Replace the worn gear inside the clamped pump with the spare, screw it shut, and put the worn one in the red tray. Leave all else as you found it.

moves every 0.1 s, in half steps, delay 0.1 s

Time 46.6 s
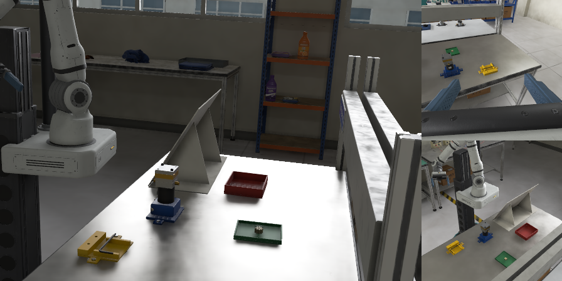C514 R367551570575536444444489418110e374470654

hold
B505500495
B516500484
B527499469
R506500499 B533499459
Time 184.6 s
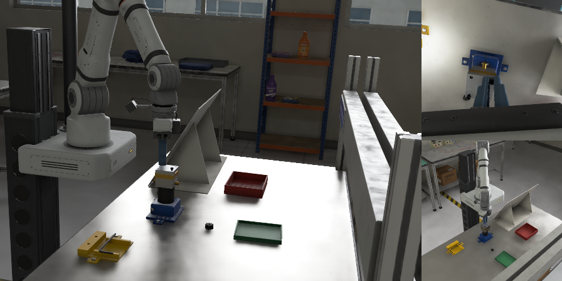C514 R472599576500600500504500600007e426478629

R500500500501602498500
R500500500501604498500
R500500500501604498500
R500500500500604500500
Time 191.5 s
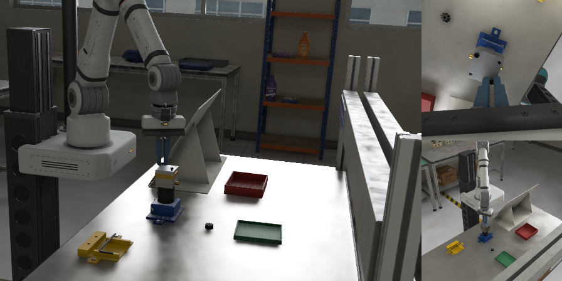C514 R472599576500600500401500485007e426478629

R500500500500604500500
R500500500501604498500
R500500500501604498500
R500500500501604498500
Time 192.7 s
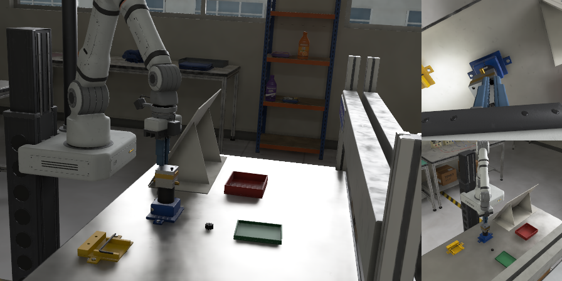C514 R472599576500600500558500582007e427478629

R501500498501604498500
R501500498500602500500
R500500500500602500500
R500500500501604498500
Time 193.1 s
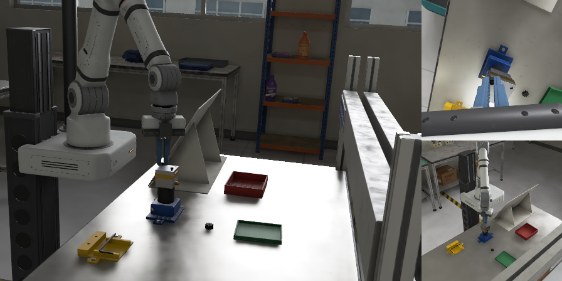C514 R472599576500600500599500517007e427478629

R500500500501604498500
R500500500500604500500
R500500500500602500500
R500500500500602500500
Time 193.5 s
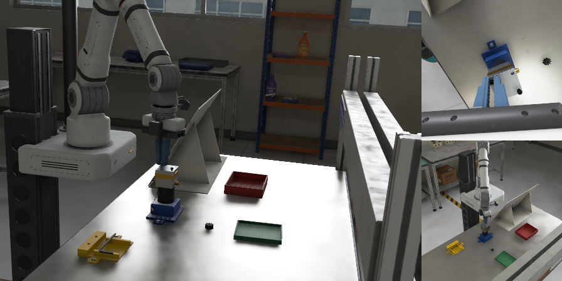C514 R472599576500600500582500442007e427478629

R500500500500604500500
R500500500501604498500
R500500500501604498500
R500500500500602500500
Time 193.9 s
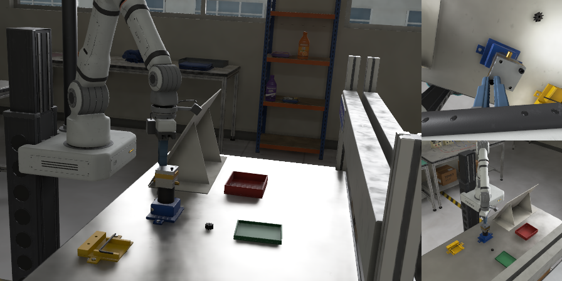C514 R472599576500600500517500402007e427478629

R500500500500602500500
R500500500500594500500
R500500500500556500500
R500500500500518500500
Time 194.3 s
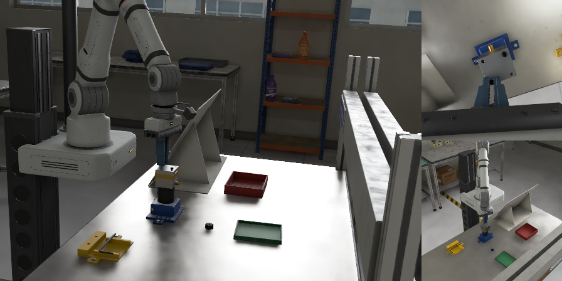C514 R472599576500600500445500416007e427478629

hold
hold
R500500500500500500510
R500500500500500500507
hold
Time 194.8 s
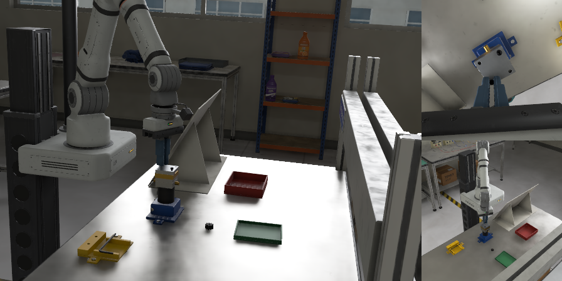C514 R472599576500600500439500421007e427478629

hold
R500500500500490500500
R500500500500452500500
R500500500500416500500
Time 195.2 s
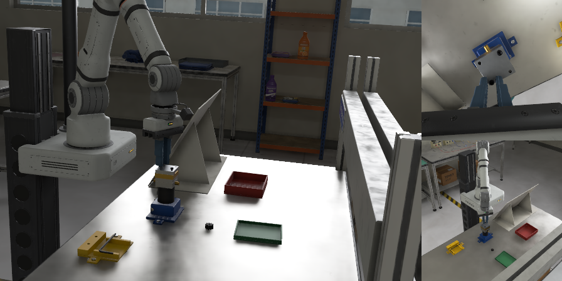C514 R472599576500600500441500419014e427478629

R500500500500400500500
R500498500500396500500
R500498500500396500500
R500500500499398502500
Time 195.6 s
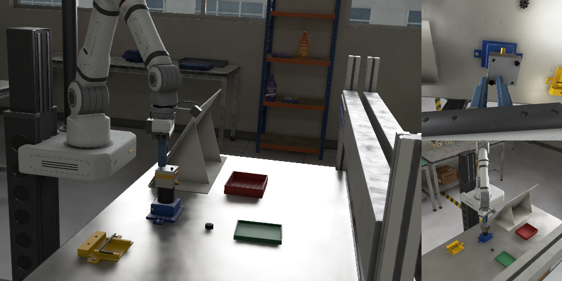C514 R472599576500600500507500400014e427478629

R500500500499398502500
R499500502500396500500
R497500500500396500500
R498500499500396500500
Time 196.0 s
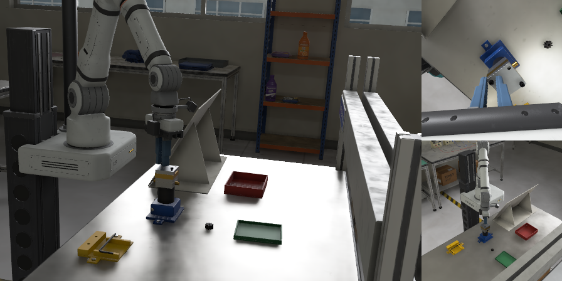C514 R472599576500600500575500434014e427478629

R501500498500398500500
R500500500500398500500
R500500500500396500500
R500498500500396500500
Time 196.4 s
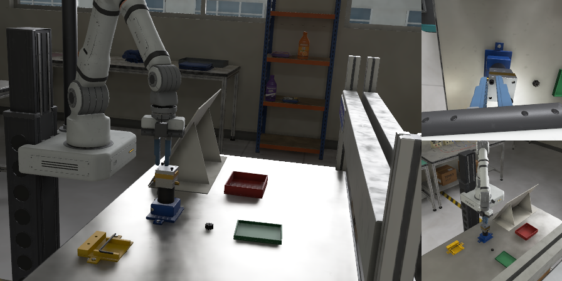C514 R472599576500600500600500506014e427478629

R500500500499396502500
R500500500499398502500
R502500501500398500500
R500500500500396500500
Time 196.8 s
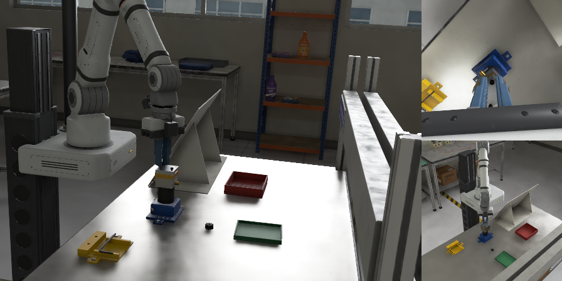C514 R472599576500600500566500575014e427478629

R500500500499396502500
R500498500499398502500
R500498500500398500500
R498500499500396500500
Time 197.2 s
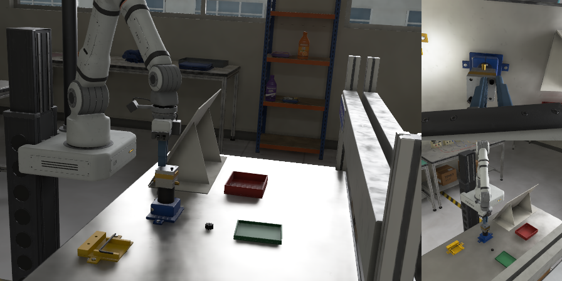C514 R472599576500600500495500600014e427478629

R500500500500396500500
R500500500500396500500
R500500500500398500500
R499500502500398500500
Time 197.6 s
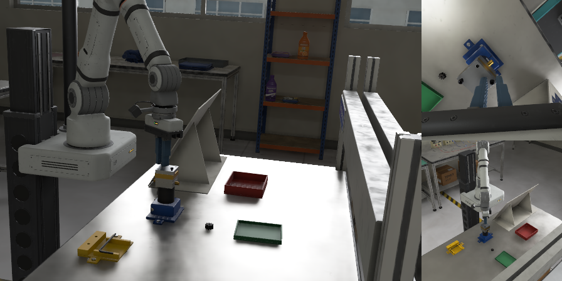C514 R472599576500600500426500567014e427478629

R500500500499396502500
R500500500497396500500
R500500500500396500500
R500498500500408500500
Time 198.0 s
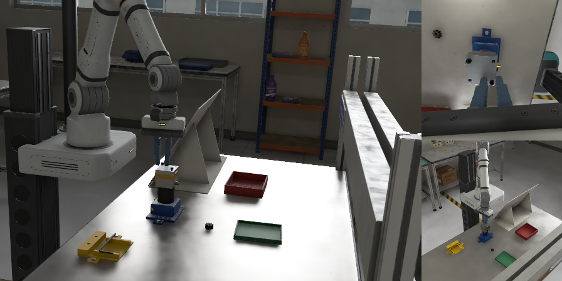C514 R472599576500600500400500495014e427478629

R500500500500446500500
R500500500500482500500
hold
hold
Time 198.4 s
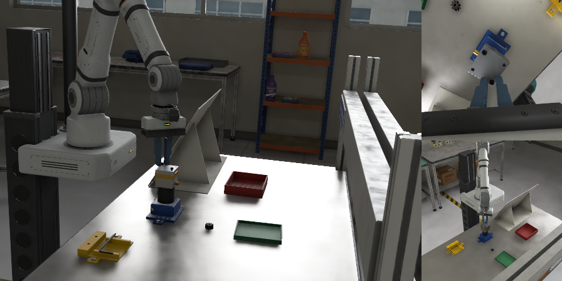C514 R472599576500600500412500453014e427478629

R499500502500500500486
hold
hold
hold
hold
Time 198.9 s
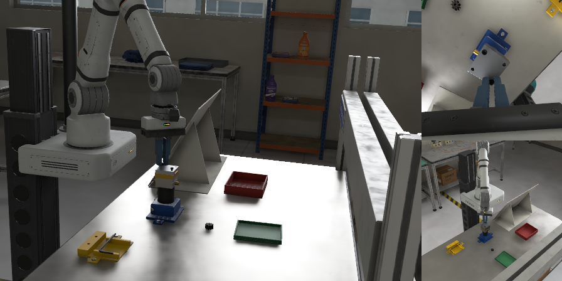C514 R472599576500600500412500453008e427478629

hold
R500498500500510500500
R500498500500548500500
R500498500500584500500
